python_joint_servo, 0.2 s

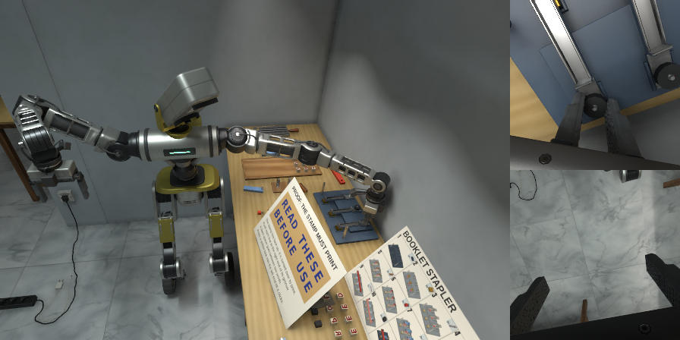R joints 3 124 20 112 130 -96 29, 317 -340 324, 0 0 -100, 0 100 0, 110. L joints 55 78 -52 32 84 -86 6, 301 735 51, 0 0 -100, -80 60 0, 24. Torso joints 366. Base. Camera 1097 106 1009, -77 14 -63, 16 99 4
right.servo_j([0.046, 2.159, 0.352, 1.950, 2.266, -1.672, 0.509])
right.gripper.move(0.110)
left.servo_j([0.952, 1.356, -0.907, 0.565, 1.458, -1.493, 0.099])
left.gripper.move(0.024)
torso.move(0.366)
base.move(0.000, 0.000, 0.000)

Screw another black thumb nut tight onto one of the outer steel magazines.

left.servo_j([0.952, 1.356, -0.909, 0.567, 1.453, -1.492, 0.101])
left.gripper.move(0.018)
